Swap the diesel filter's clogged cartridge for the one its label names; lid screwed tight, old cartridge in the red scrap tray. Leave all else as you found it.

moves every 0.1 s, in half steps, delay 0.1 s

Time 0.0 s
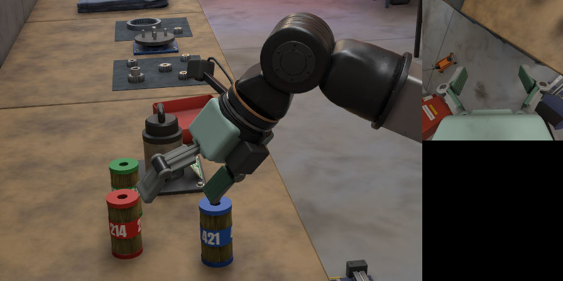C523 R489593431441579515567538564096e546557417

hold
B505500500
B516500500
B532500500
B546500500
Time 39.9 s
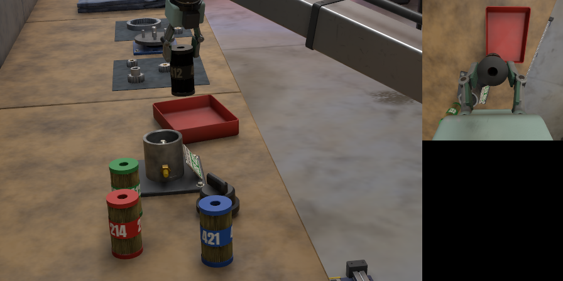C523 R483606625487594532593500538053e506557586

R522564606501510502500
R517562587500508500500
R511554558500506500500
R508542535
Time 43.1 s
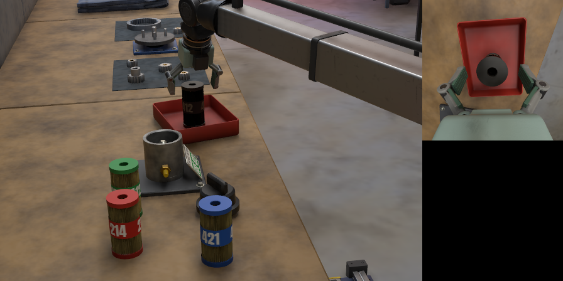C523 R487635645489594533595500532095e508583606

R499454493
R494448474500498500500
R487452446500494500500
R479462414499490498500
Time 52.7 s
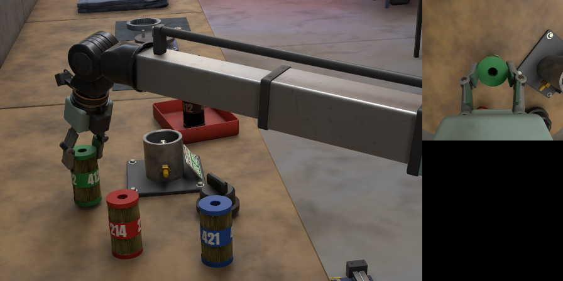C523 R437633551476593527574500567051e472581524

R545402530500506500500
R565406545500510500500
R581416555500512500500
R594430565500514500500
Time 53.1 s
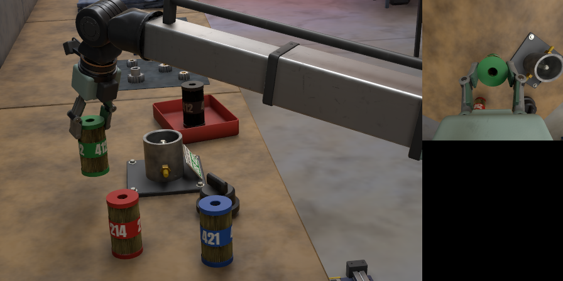C523 R443618555476593527576500565051e478568527

R600442568500514500500
R604452570500514500500
R601462570500514500500
R590478563502514499500
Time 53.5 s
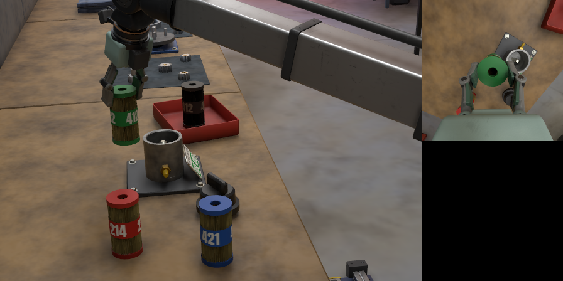C523 R458607566478593529580500559051e491559535

R576494552502512499500
R551510534
R529516520
R513514507500502500500
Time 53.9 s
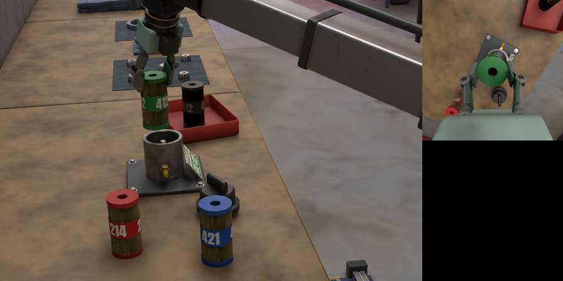C523 R472605575481593531584500554051e502557542

hold
hold
hold
hold
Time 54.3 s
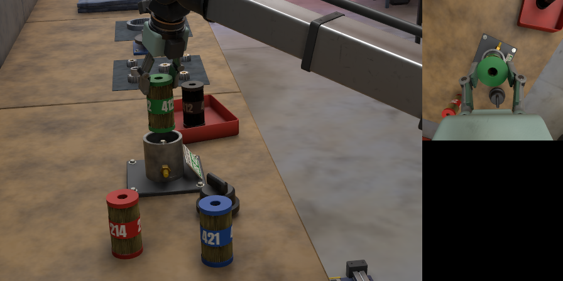C523 R473607576481593531585500553051e503559543

R500510500
R500520500
R500532503
R500536503
R500536500
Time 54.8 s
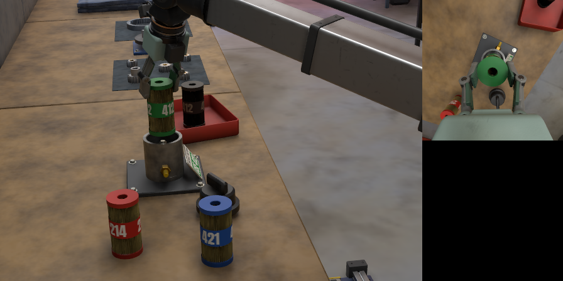C523 R473610576481593531585500553051e503561543

R500536500
R502538499
R500542500
R500554500
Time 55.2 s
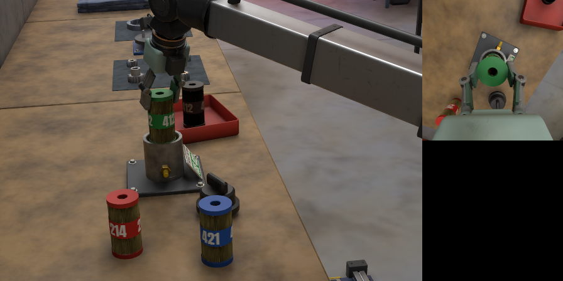C523 R473616576481593531585500553051e503567543

R500564500
R500562500
R500550500
R502538499
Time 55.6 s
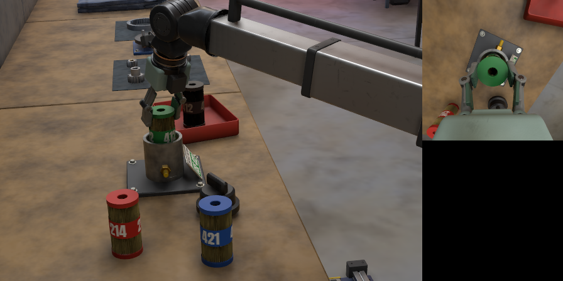C523 R473625576481593531585500553051e503575543

R500528500
R500516500
R500508500
hold
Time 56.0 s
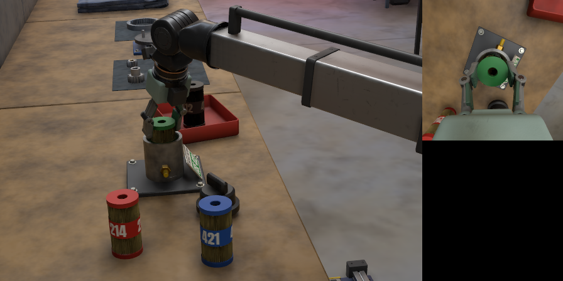C523 R473630576481593531585500553051e503580543

hold
R500502500500500500540
R500502500500500500540
R500502500500500500540
R500502500499500498540
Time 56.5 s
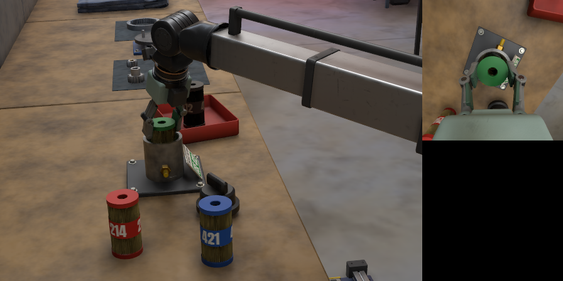C523 R473631576481593531585500553057e503580542

R500500500500500500529
hold
R500500500500500500500
hold
R500496500
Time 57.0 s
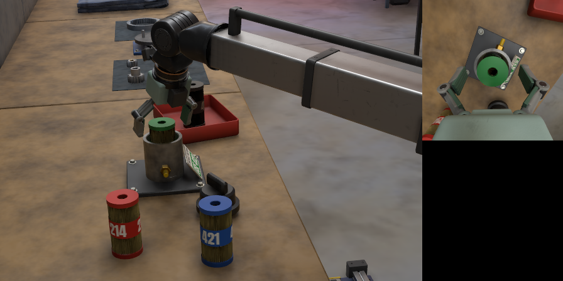C523 R473631576481593531585500553096e503580543

R500486500
R502474499
R502460496
R510458487497498497500
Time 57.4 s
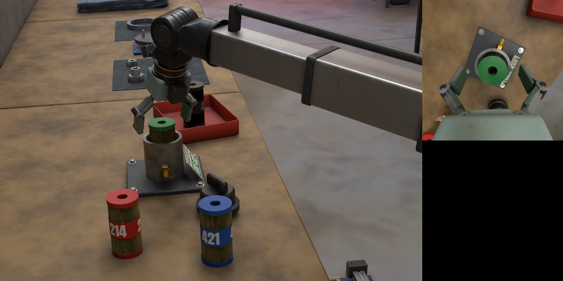C523 R473628576481593531585500553096e503578543

R522466470493498495500
R538484448488496492500
R553502426483494488500
R565518411480492485500
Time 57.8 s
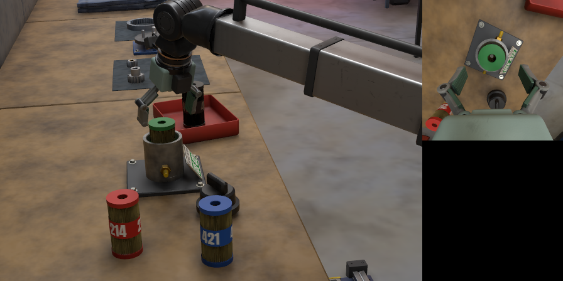C523 R477624570483595527584500554096e505573540

R570530402478492482500
R574536398476492483500
R574540398475492482500
R571538404476492483500
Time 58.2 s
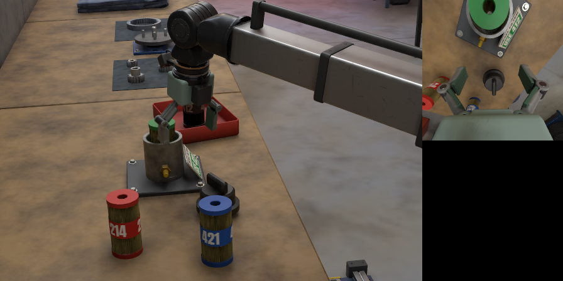C523 R489628555491599514581499558096e512575532

R563534413477492485500
R550528431483494488500
R536520450488496492500
R522512470493498495500
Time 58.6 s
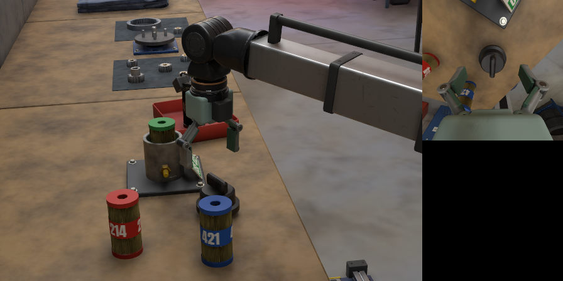C523 R498633541498600503579500561096e518579525

R511506486495498497500
hold
hold
hold
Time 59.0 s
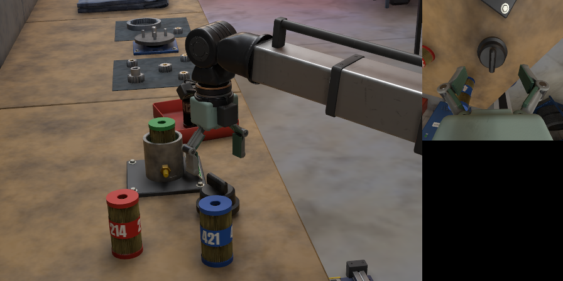C523 R500635538500600500578500562096e520580523

R500510500
R502522499
R500544497
R500562497
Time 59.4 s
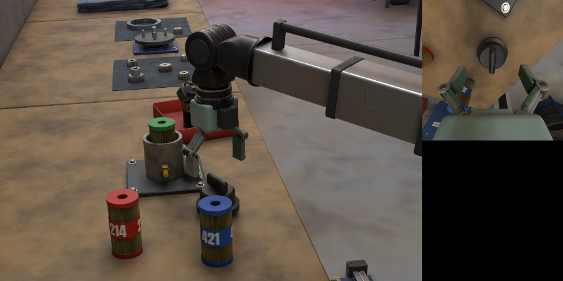C523 R501637538500600500578500562096e520581523

R499568498
R500562500
R500550500
R502538499
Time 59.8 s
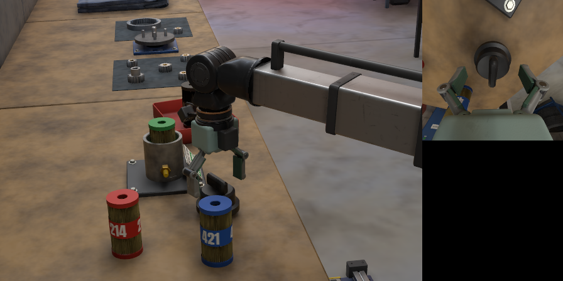C523 R500647538500600500578500562096e520590523

hold
R500512500
hold
R500500500501500502460
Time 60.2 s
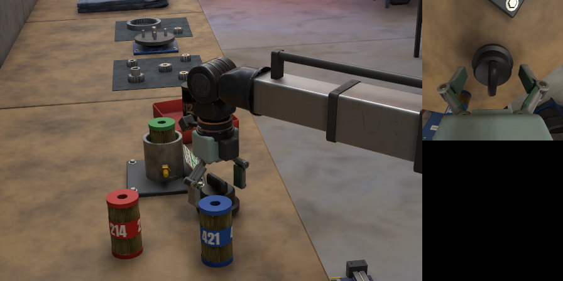C523 R501651538500600500578500562096e520594523

R500500500501500502460
R500500500500500500460
R500500500
R500500500500500500460
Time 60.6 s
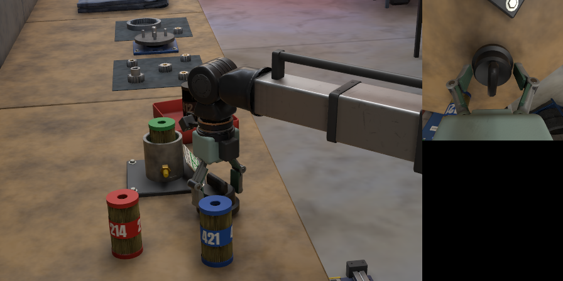C523 R501651538500600500578500562068e520594523

R500502500500500500490
R500500500500500500490
R500500500500500500490
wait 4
R500490500
R500474500
R498444501
